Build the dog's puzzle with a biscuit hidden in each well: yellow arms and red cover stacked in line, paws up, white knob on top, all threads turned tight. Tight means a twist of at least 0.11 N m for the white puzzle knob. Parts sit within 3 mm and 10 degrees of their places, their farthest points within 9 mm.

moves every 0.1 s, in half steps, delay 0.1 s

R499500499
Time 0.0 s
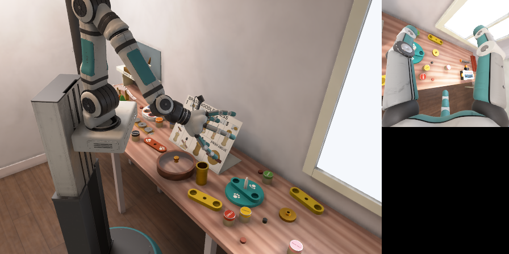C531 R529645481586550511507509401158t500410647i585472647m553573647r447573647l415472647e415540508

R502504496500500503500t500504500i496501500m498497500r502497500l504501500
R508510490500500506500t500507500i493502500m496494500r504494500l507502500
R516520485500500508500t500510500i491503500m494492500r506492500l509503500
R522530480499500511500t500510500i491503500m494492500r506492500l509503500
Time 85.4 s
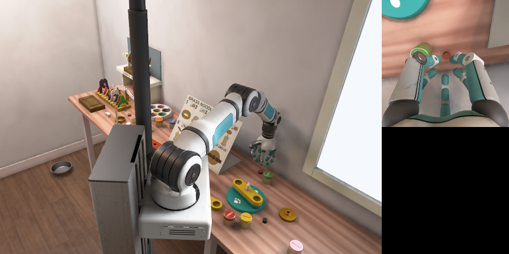C531 R597725548500600500539500592037t500473647i525492647m515521647r484521647l474492647e543608479

R500498503
R500498500501498499500
hold
hold
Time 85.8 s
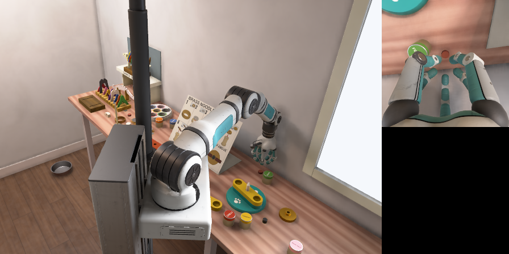C531 R597725549500600500535500594037t500473647i525492647m515521647r484521647l474492647e544610479

hold
hold
R499520499
R499544499
R497560497
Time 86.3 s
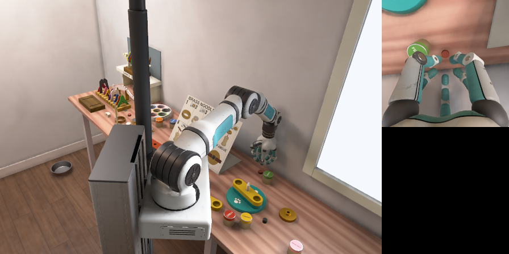C531 R597728549500600500535500594037t500473647i525492647m515521647r484521647l474492647e544614480

R499558499
R497550497
R497538497
R497524497
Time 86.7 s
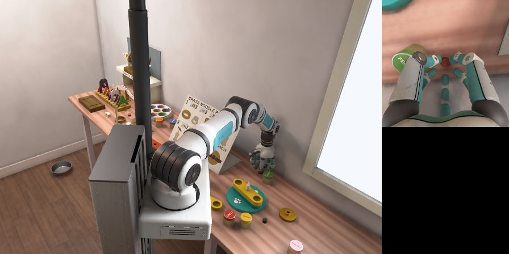C531 R597739549500600500535500594037t500473647i525492647m515521647r484521647l474492647e545622481

R499514499
R499504499
hold
hold
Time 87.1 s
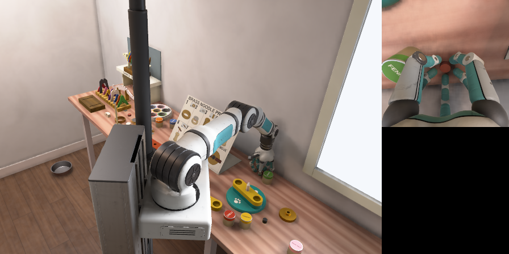C531 R597744549500600500535500594037t500473647i525492647m515521647r484521647l474492647e545625481

Rt500502500i497500500m499498500r502498500l502501500
Rt500506500i494501500m497495500r504495500l505502500
hold
Rt500506500i494502500m496495500r504495500l505501500
Rt500505500i495502500m497496500r503496500l505501500
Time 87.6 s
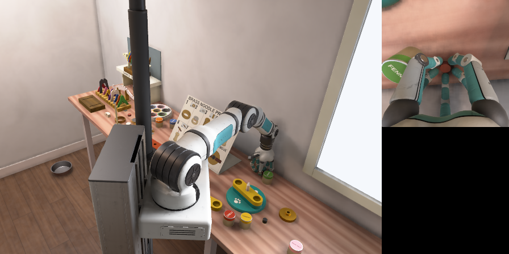C531 R597744549500600500535500594027t500478647i520493647m513518647r487517647l478493647e545625481

Rt500501499i498501499m499498499r501498499l501500499
Rt500502499i496501498m498497498r502497498l503501499
Ri497501498l502501499
R497496497
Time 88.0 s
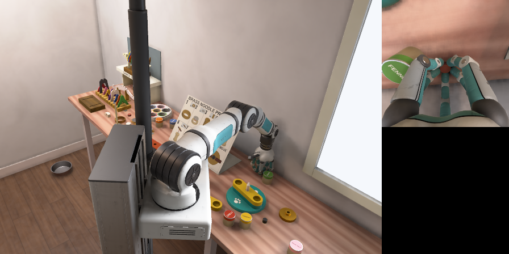C531 R597744549500600500535500594021t500481646i518494647m511515646r489515647l481494646e545625481

R497488497
R497478497
R497458497
R496438496m499499499
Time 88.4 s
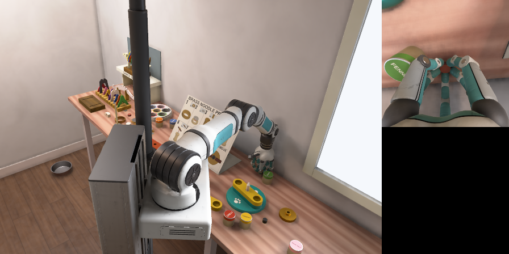C531 R597741549500600500535500594021t500481647i517494647m511515646r489515647l482494646e545621481

R491420490500496500500
R482412484499492501500
R472412472499490501500
R460420461500488500500
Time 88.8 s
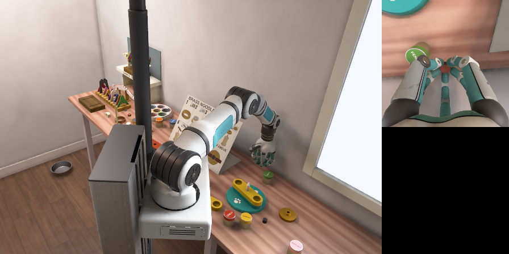C531 R595724547500600500532500595021t500481647i517494647m511515646r489515647l482494646e542603478

R447438448500486500500
R439456439499486501500
R434474433499486501500
R430486431500486500500
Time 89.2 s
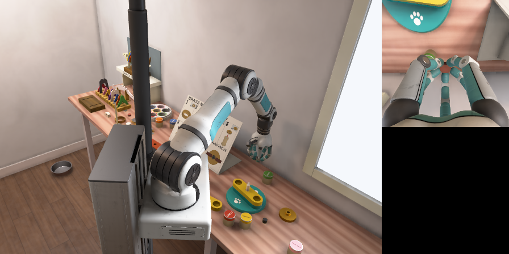C531 R586714538500600500523500597021t500481647i517494647m511515646r489515647l482494646e538587473

R429494430500486500500
R431496430499488501500
R438498437499488501500
R446498446499488501500
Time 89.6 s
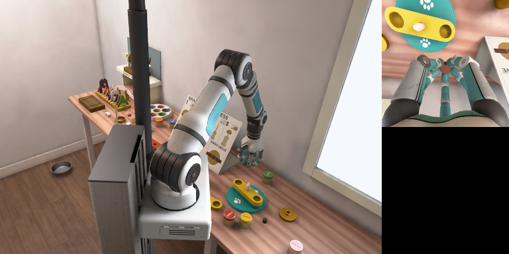C531 R570712522500600500513500599021t500481647i517494647m511515646r489515647l482494646e530571466

R460498458500488500500
R470498470500490500500
R482498484
hold
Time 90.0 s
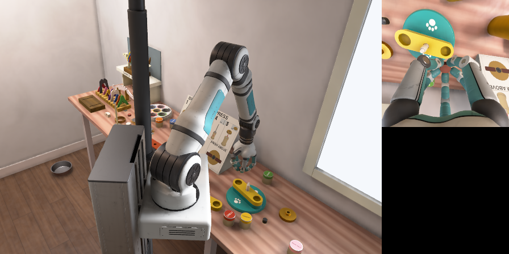C531 R562712514500600500505500600021t500481647i517494647m511515646r489515647l482494646e527567463

R499500499
hold
hold
hold
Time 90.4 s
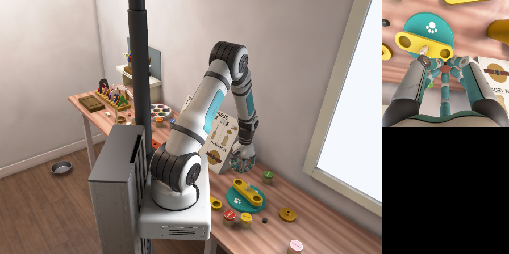C531 R562712514500600500505500600021t500481647i517494647m511515646r489515647l482494646e527567463

R499520499
R500542497
R499556496
R500556497
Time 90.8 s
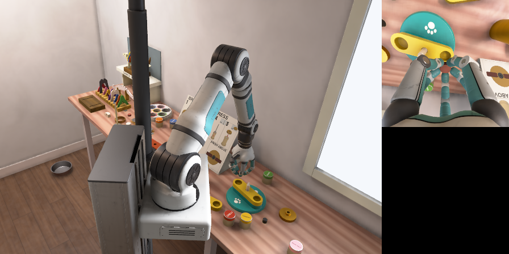C531 R562720514500600500505500600021t500481647i517494647m511515646r489515647l482494646e530572467

R497548497
R499536499
R497524497
R497514497i499500499m499499500r502499499
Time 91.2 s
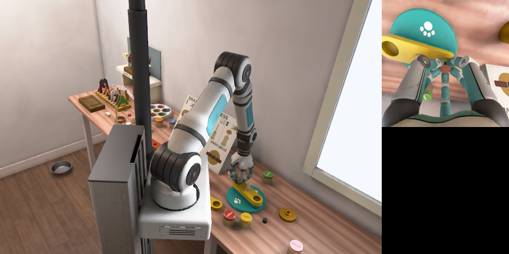C531 R562728514500600500505500600021t500481647i517494647m511515646r489515647l482494646e532577470

R499506499t500501500i499500500m500499500r501500500l501500500
R499502499t500499500i501500500m500501500r499500500l499500500
R499500499m500501500r499500500
Rt500499500i501500500m501501500r499501500l498499500
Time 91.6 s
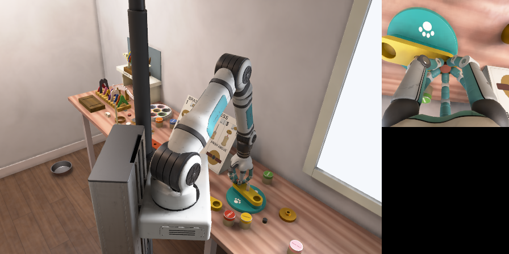C531 R562730514500600500505500600022t500481647i518494647m511516646r489515647l481494646e533579471

Rt500498500i501499500m501501500
Rt500497500i503499500m502503500r498503500l497499500
Rt500493500i507498500m504506500r496506500l494498500
Rt500492500i509498500m505507500r495507500l492497500
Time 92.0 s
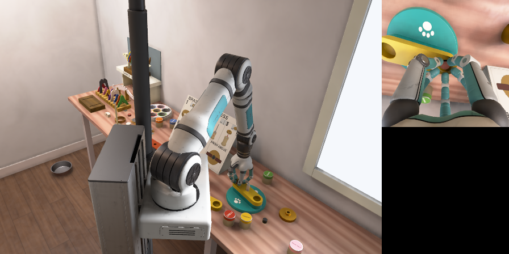C531 R562730514500600500505500600027t500478647i520493647m512517646r487517647l479493646e533579471

R497488497i507498500r496506500l494498500
R497478497
R499478499
R499488499
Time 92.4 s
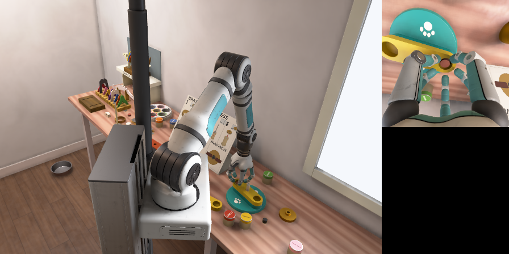C531 R562727514500600500505500600042t500471647i528491647m517523646r483523647l473491646e532577470

hold
R499498499
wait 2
R497482497t500504500i497501500m498497500r502497500l503501500
R497468497t500505500i495502500m497496500r503496500l504501500
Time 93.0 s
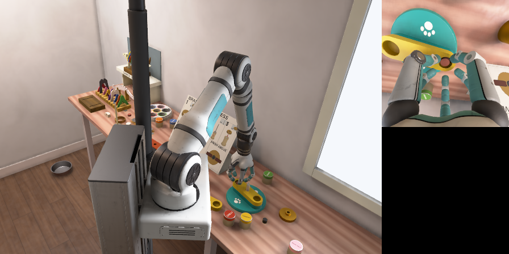C531 R562726514500600500505500600042t500471647i528491647m517524646r483524647l472491646e532577470

R499466499
R499468499501500499500t500502499i497501499m499498499r502497499l502501499
R499466499507502496500t500501500i499500500m500499500r501499500l501501500
R496462498515504489500
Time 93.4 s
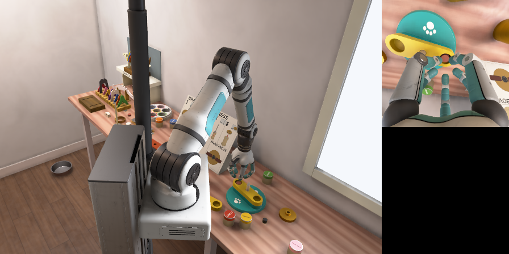C531 R562719514501600501505499600033t500476646i523493646m514520646r485520646l476492646e529571466

R496460498523506484500
R494460500529508482500
R494462503531508480500
R493464507532508482500
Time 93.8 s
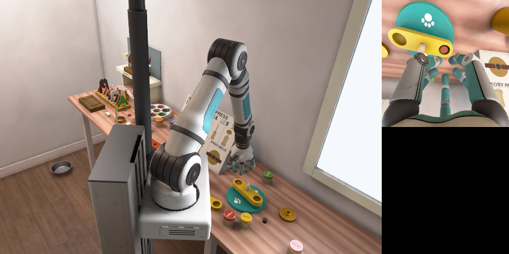C531 R562711514512598518509481598032t500476647i524492647m515520647r486520647l476493646e523562459

R491468514532508485500
R491476519532506485500
R490488522535506485500
R490498522533506486500
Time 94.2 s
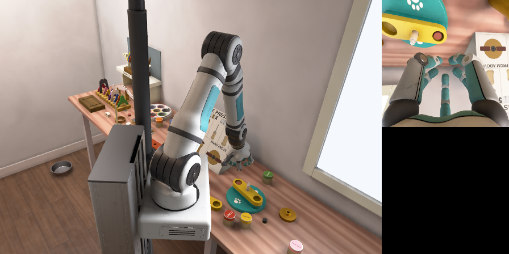C531 R561706518524590536510460591032t500476647i523492647m515520647r486520647l476493646e520558456

R491500517529506487500
R494498511523504490500
R497498503514502495500
hold
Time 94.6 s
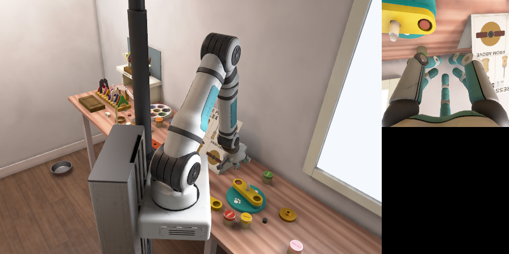C531 R559705523534577554509440580032t500476647i523492647m515520647r486520647l476493646e521561460

hold
R499498499
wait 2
R500498500
R500500500
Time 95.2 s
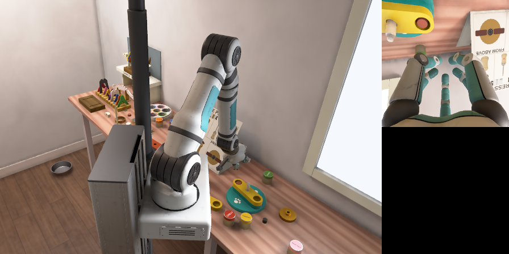C531 R559705523534576555509439579032t500476647i523492647m515520647r486520647l476493646e521561460

hold
hold
hold
B499501500
B495505500
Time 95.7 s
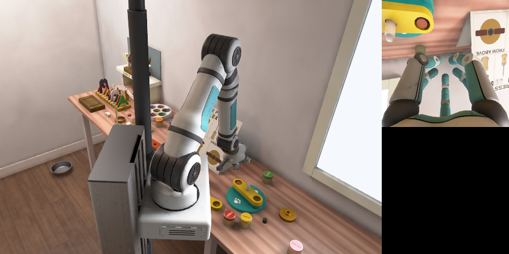C531 R559706523534576555509439579032t500476647i523492647m515520647r486520647l476493646e521561460

B489510500
B482516500
B477520500
B473525500
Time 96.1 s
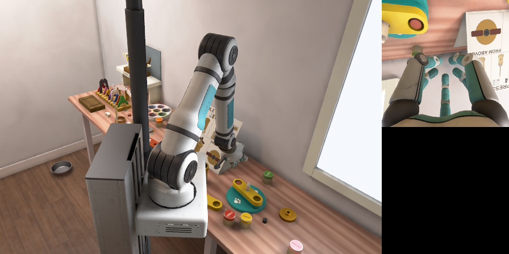C531 R556706527534576555509439579032t500476647i523492647m515520647r486520647l476493646e517561464

B469528500
B466531500
B464532500
B463534500
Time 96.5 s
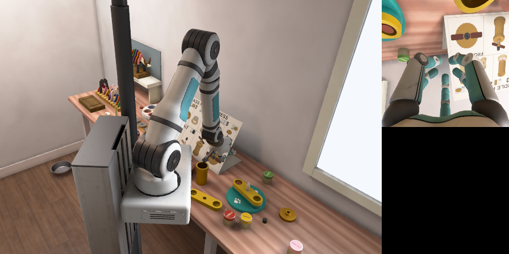C531 R543706539534576555509439579032t500476647i523492647m515520647r486520647l476493646e504561476

B462534500
B463534499
B465532499
B467530500
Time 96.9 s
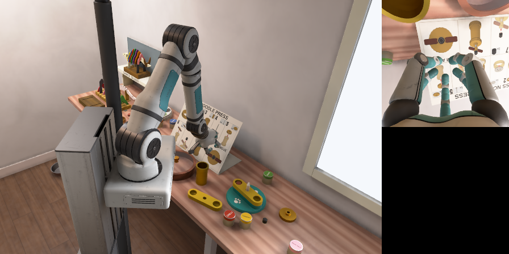C531 R525706555534576555509439579032t500476647i523492647m515520647r486520647l476493646e484561493

B470527501
B474523500
B479519500
B485514500
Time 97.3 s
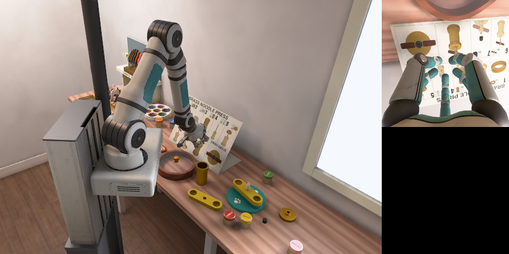C531 R514706565534576555509439579032t500476647i523492647m515520647r486520647l476493646e475561502

B491509500
B496504500
B498502500
B496504500
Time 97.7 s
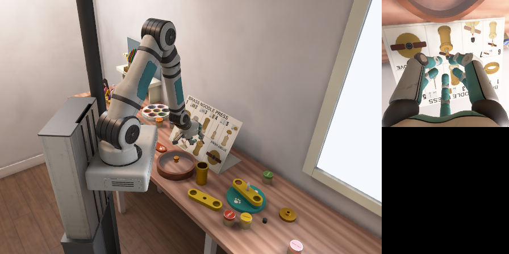C531 R509705569534576555509439579032t500476647i523492647m515520647r486520647l476493646e471561506

B493509500
B490514500
B487517500
B485520500
